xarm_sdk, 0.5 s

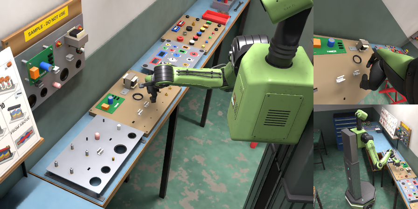R 351 -412 51, -4 -7 -100, 27 -96 5, 13, tips 17 27 107, 17 67 108, 7 43 74, -10 40 66. Base. Camera 387 808 1011, -4 -77 -63, -100 -1 8
arm.set_servo_cartesian([351.5, -411.6, 51.4, 176.9, 3.1, 15.5])
arm.set_gripper_position(119)
arm.move_thumb(17.2, 26.9, 106.5)
arm.move_index(17.3, 67.3, 107.6)
arm.move_middle(6.6, 43.4, 74.4)
arm.move_ring(-10.0, 40.2, 65.9)
base.move(0.0, 0.0, 0.0)

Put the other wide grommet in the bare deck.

arm.set_servo_cartesian([392.1, -455.5, 43.2, 178.4, -0.7, -6.6])
arm.set_gripper_position(294)
arm.move_thumb(15.2, 13.7, 109.5)
arm.move_index(15.4, 80.7, 110.6)
arm.move_middle(6.7, 43.4, 74.5)
arm.move_ring(-10.0, 40.2, 65.2)
